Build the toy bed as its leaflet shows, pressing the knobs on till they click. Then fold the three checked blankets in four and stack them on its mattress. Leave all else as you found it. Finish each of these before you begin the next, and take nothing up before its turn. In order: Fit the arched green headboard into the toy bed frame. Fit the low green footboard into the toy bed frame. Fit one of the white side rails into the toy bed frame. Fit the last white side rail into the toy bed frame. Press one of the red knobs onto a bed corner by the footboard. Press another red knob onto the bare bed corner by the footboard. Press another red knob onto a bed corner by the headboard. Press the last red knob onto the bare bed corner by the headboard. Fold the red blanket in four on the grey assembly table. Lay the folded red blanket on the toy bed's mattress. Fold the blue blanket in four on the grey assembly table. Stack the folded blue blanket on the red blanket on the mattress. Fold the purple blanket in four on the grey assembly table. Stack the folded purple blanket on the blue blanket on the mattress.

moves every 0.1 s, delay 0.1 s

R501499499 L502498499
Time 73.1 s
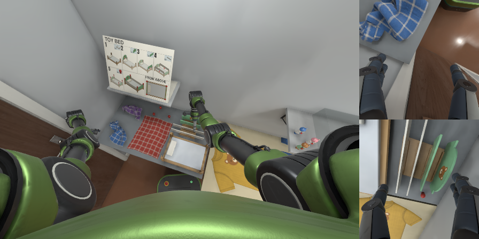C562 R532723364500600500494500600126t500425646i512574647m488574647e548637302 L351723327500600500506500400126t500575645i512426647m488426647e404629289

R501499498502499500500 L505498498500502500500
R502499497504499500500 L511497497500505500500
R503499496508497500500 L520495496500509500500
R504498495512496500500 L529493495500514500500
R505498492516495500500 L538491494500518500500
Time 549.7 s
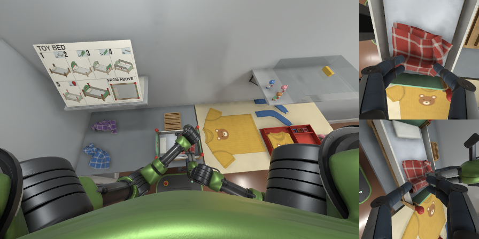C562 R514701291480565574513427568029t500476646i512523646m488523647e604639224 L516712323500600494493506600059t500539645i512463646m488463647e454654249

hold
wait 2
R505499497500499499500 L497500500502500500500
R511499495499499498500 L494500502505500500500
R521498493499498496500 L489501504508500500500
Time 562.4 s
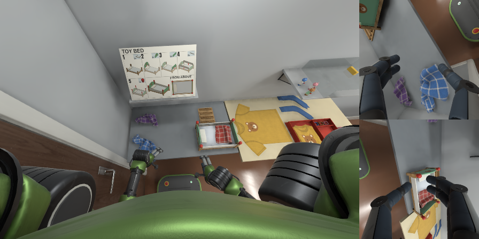C562 R532703282484570569496429571029t500476646i512523646m488523647e601628199 L457737298536581546451559436078t500548645i512453646m488453647e439650203

L491515486506477496500
L492518487507477497500
L493519489507477498500
L494520489508476498500
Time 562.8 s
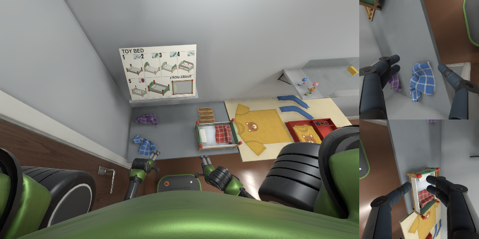C562 R532703282484570569496429571029t500476646i512523646m488523647e601628199 L454741294526576560470565430078t500548645i512453646m488453647e438647197

L494520490508476498500
L494521490508476498500
L494521491507477499500
L494521491507477500500
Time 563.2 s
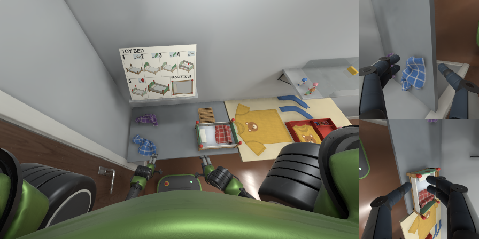C562 R532703282484570569496429571029t500476646i512523646m488523647e601628199 L452747291511570570489571431078t500548645i512453646m488453647e431646196

L495521491507477500500
L495522493508476500500
L495524495508477500500
L494528503507479500500
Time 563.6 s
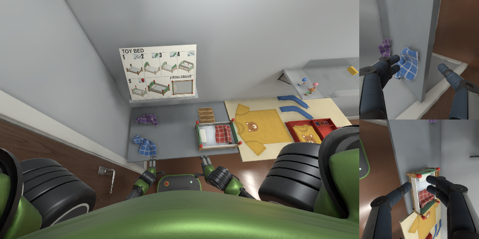C562 R532703282484570569496429571029t500476646i512523646m488523647e601628199 L450754289493564576505576436078t500548645i512453646m488453647e419647203

L494531510506483501500
L495528514504487501500
L496523514503491501500
L497515509
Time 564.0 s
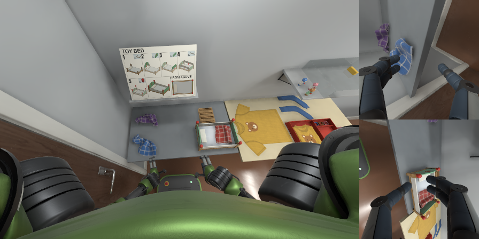C562 R533703282484570569496429571029t500476646i512523646m488523647e602628199 L448762290477559578516581444078t500548645i512453646m488453647e420651214

hold
hold
hold
hold
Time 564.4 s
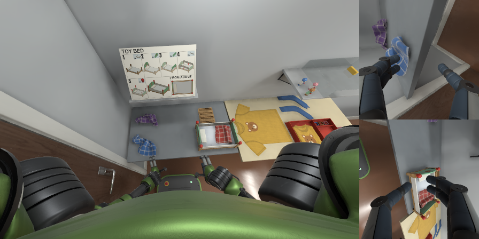C562 R532703282484570569496429571029t500476646i512523646m488523647e601628199 L447766293474557577519582446078t500548645i512453646m488453647e423653217

hold
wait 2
L501500501
hold
hold
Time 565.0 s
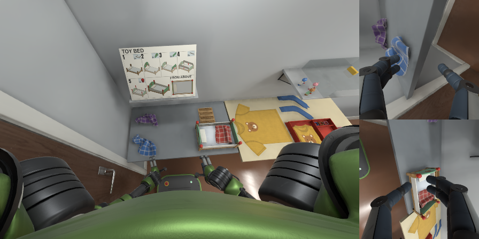C562 R532703282484570569496429571029t500476646i512523646m488523647e601628199 L447766293474558577519582446078t500548645i512453646m488453647e423653217

L501500501
hold
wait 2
L498502512500497500500
L495503524500495500500
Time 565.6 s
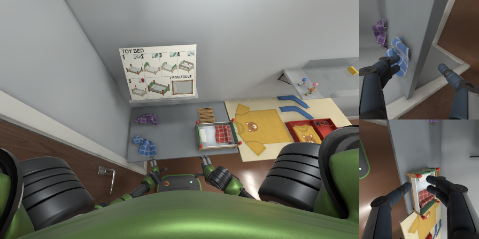C562 R532703282484570569496429571029t500476646i512523646m488523647e601628199 L447766293474558577519582445078t500548645i512453646m488453647e424653218

L493503534500493500500
L491503535500492500500
L492506529
L493511522
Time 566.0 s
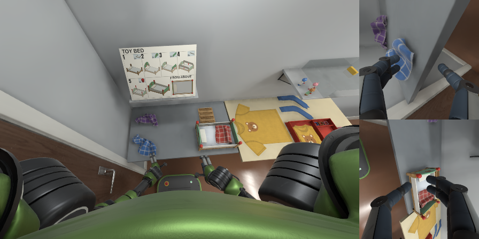C562 R533703282484570569496429571029t500476646i512523646m488523647e602628199 L446767301469558576522582447078t500548645i512453646m488453647e431655221

L495515513
L498517507
L499516501
L500514499
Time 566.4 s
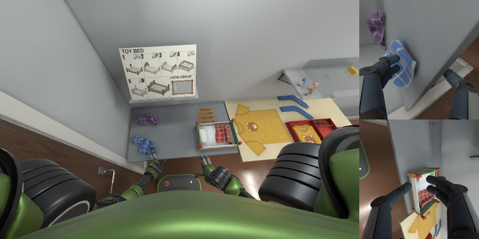C563 R532703282484570569496429571029t500476646i512523646m488523647e601628199 L444771306467557575523582447078t500548645i512453646m488453647e436656227

L501509496
L502505493
L504502488
L505501484
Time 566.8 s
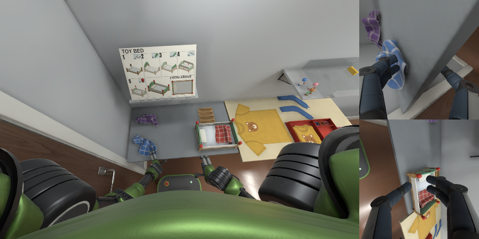C563 R532703282484570569496429571029t500476646i512523646m488523647e601628199 L444774306467557575523582448080t500548645i512451646m488451647e437656230

L506501481m500502500
L506500480
L507500479i500503500m500503500
L507500479i500504500
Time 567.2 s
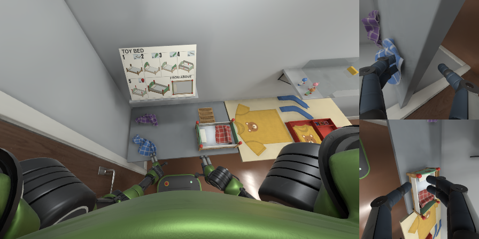C563 R532703282484570569496429571029t500476646i512523646m488523647e601628199 L446774301467557575523582448081t500548645i512450646m488450647e435656228

L507501480i500505501m500504500
L506501481
L505500484
L504499486i500506500m500505500
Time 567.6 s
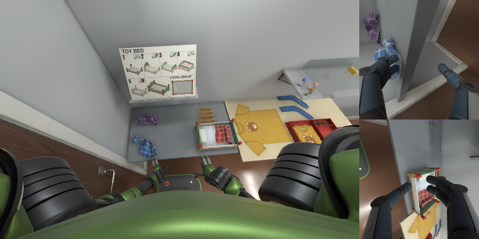C562 R532703282484570569496429571029t500476646i512523646m488523647e601628199 L448774295467557575523582448081t500548645i512450647m488450646e431656228

L503496490i500506500
L502492494i500506500m500505500
L502486497
L503482499i500502500m500501500
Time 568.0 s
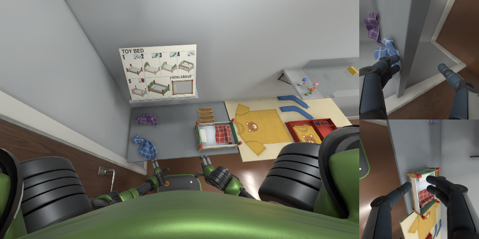C562 R532703282484570569496429571029t500476646i512523646m488523647e601628199 L449774291467557575523582447078t500548645i512454647m488454646e428655227

L502485500i500498500m500498500
Li500497500
hold
Li500498500
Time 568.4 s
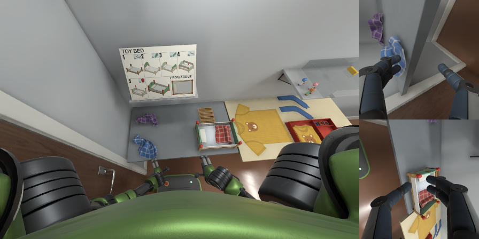C562 R532703282484570569496429571029t500476646i512523646m488523647e601628199 L450769291467558575523582447077t500548645i512454647m488454646e424654224

Lm500499500
hold
L500498500t500495500i500504499m500505500
L500492498499499499500t500487500i500511499m500512500
L501484497497497498500i500512500m500512500
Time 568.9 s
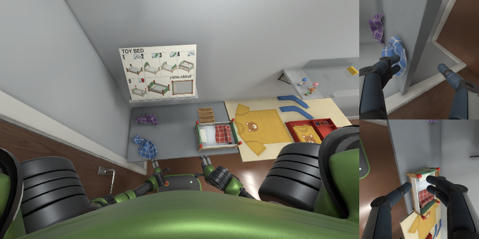C562 R532703282484570569496429571029t500476646i512523646m488523647e601628199 L450769291467558575523582447074t500546645i512455647m488455646e424654224

L502472495494494497500t500488500i500512500m500512500
L503464495492492496500t500498500i500502500m500502500
L502465499490489495500t500495500i500504500m500504500
L501473504489486493500t500499500i500501500m500501500
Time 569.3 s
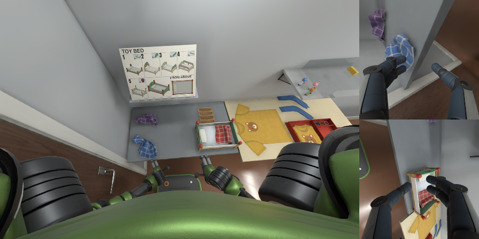C562 R532703282484570569496429571029t500476646i512523646m488523647e601628199 L451761289464563569529578444052t500535645i512465646m488466647e420652220

L501481510488483492500t500496500i500503500m500503500
L500486513488482492500i500503500m500503500
L500487514488482491500i500502500m500502500
L499488514489482491500t500494499i500504499m500504499
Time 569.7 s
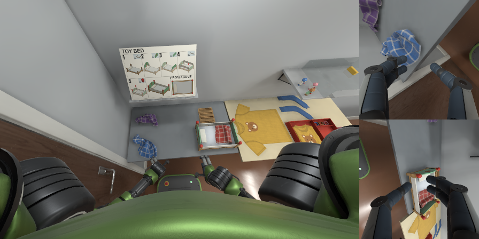C562 R533703282484570569496429571029t500476646i512523646m488523647e602628199 L451755292459574554545567441046t500531645i512468646m488468647e423652215

L498488514489481490500t500499500i500501500m500501500
L498488514490481489500t500501500i500501500m500501500
L497489514490481489500
L498489514491481488500
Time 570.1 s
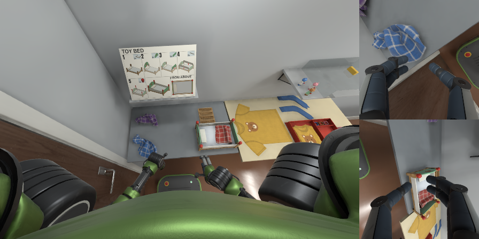C562 R532703282484570569496429571029t500476646i512523646m488523647e601628199 L450751295459584536563555445043t500530645i512470646m488470646e430653215

L497491514491481488500
L497494515492481488500
L497497515493481488500
L497500516494481488500
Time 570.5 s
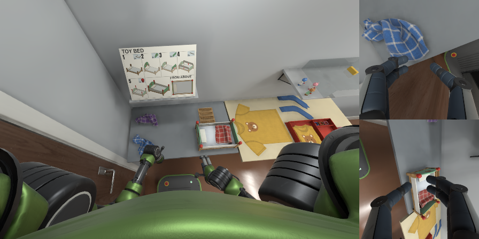C562 R532703282484570569496429571029t500476646i512523646m488523647e601628199 L450749299465591520579541455044t500531645i512470646m488470646e436655219

L496502515494481488500
L496502516495481487500
L496503515496480487500
L496502516497480487500
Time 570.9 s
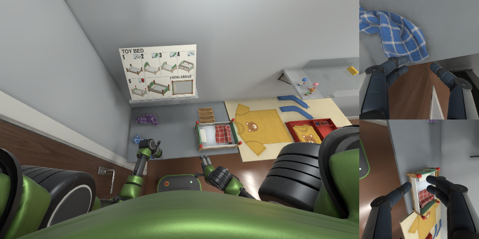C563 R532703282484570569496429571029t500476646i512523646m488523647e601628199 L449749304474596508591527470044t500531645i512470646m488470646e440656225

L496503515498480487500
L496503515498481487500
L496507513499483487500
L496510513499485489500
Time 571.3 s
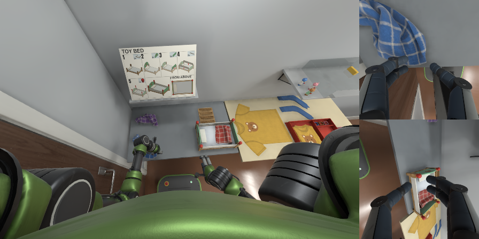C563 R532703282484570569496429571029t500476646i512523646m488523647e601628199 L448750308487599501599513490044t500531645i512470646m488470646e442657230

L497514510500488491500
L497515508500491493500
L498512504
hold
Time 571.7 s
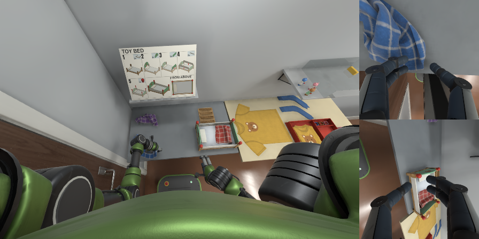C563 R532703282484570569496429571029t500476646i512523646m488523647e601628199 L448755311497600500600503502044t500531645i512470646m488470646e442657235

hold
L500501500
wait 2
L500502500
L500505501
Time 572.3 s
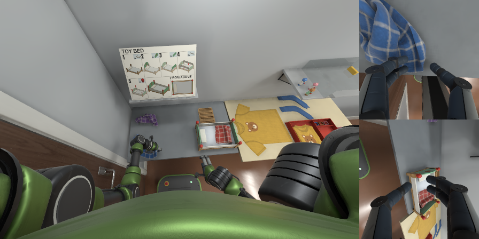C563 R532703282484570569496429571029t500476646i512523646m488523647e601628199 L448756312498600500600502504044t500531645i512470646m488470646e442657237

L501510502500500501500
L501513503500500502500
L501515503
L501514503500500502500
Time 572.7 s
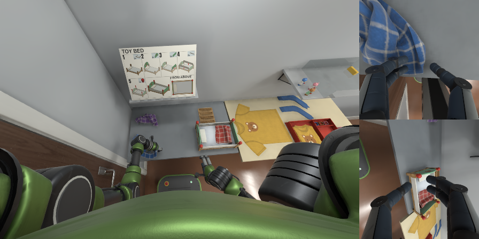C563 R532703282484570569496429571029t500476646i512523646m488523647e601628199 L448758312497600500600503504044t500531645i512470646m488470646e442657239

L501513502
L501510502
L500506501500500501500
L500503500
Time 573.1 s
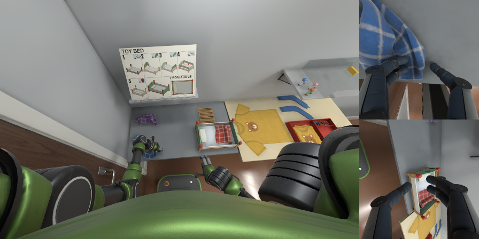C563 R532703282484570569496429571029t500476646i512523646m488523647e601628199 L448762313495600500600505503044t500531645i512470646m488470646e441657242

hold
hold
Lt500496500i500504500m500504500
Lm500505500
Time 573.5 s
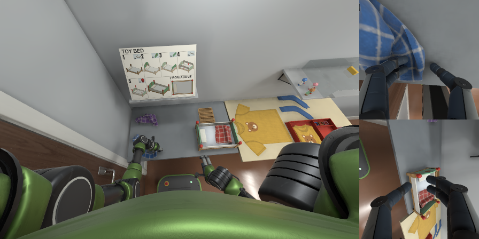C563 R532703282484570569496429571029t500476646i512523646m488523647e601628199 L448763313495600500600505503044t500531645i512470646m488470646e441657243

Li500504500
L498501499t500496500i500504500m500504500
L497500499500500501500t500496500i500504500m500504500
Lt500496500i500504500m500504500
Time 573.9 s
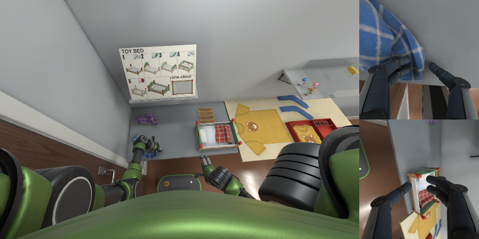C563 R532703282484570569496429571029t500476646i512523646m488523647e601628199 L448763313495600500600505503036t500528645i512475646m488475646e441657243

Lt500496500i500504500m500504500
L498501499500500501500t500496500i500504500m500504500
Lt500496500i500504500m500504500
L498501499500500502500t500495500i500504500m500504500
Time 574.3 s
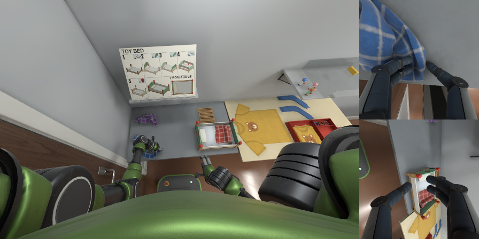C563 R532703282484570569496429571029t500476646i512523646m488523647e601628199 L448763313494600499600506504028t500525645i512479646m488480646e441657243

Li500504500m500504500
L498500499t500495500i500504500m500504500
Lt500495500i500504500m500504500
L497500499t500495500i500504500m500504500
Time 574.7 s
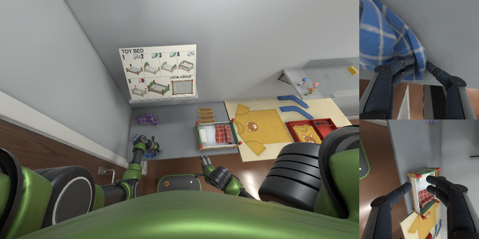C563 R532703282484570569496429571029t500476646i512523646m488523647e601628199 L447763313493600500600507504020t500521646i512484646m488484646e441657242

Lt500495500i500504500m500504500
Lt500495500i500504500m500504500
L499499500t500495500i500504500m500504500
Lt500495500i500504500m500504500
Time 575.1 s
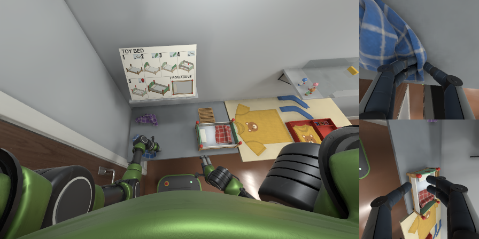C563 R532703282484570569496429571029t500476646i512523646m488523647e601628199 L447763313493600499600508503010t500515646i512488646m488489646e441657242

Lt500495500i500504500m500504500
Lt500495500i500504500m500505500
L502496499t500494500i500505500m500505500
L505491498t500494500i500505500m500505500
